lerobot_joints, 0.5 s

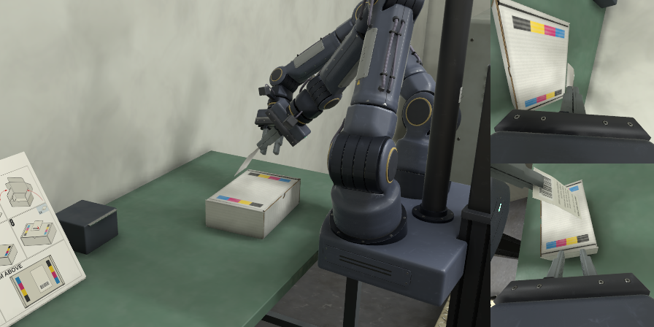R joints 16 45 10 85 12 65 76, 490 -149 915, -19 63 -75, 98 9 -17, 30. L joints -84 50 -44 118 -58 22 20, 435 -26 975, 70 11 -71, 70 11 71, 0. Torso joints 524. Base. Camera -388 1267 1483, 53 -78 -34, -82 -57 1
{"right_j1.pos": 15.8, "right_j2.pos": 45.4, "right_j3.pos": 9.8, "right_j4.pos": 85.1, "right_j5.pos": 11.6, "right_j6.pos": 64.6, "right_j7.pos": 75.8, "right_grip.pos": 27, "left_j1.pos": -84.2, "left_j2.pos": 50.2, "left_j3.pos": -43.7, "left_j4.pos": 117.8, "left_j5.pos": -57.6, "left_j6.pos": 21.8, "left_j7.pos": 20.2, "left_grip.pos": 0, "t1.pos": 524.0, "forward.pos": 0.0, "left.pos": 0.0, "turn_left.pos": 0.0}

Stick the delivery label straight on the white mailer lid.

{"right_j1.pos": 15.9, "right_j2.pos": 45.4, "right_j3.pos": 9.9, "right_j4.pos": 85.1, "right_j5.pos": 11.7, "right_j6.pos": 64.6, "right_j7.pos": 75.8, "right_grip.pos": 27, "left_j1.pos": -84.2, "left_j2.pos": 49.9, "left_j3.pos": -43.8, "left_j4.pos": 117.9, "left_j5.pos": -57.7, "left_j6.pos": 21.8, "left_j7.pos": 20.0, "left_grip.pos": 0, "t1.pos": 524.0, "forward.pos": -0.1, "left.pos": 0.0, "turn_left.pos": 0.0}
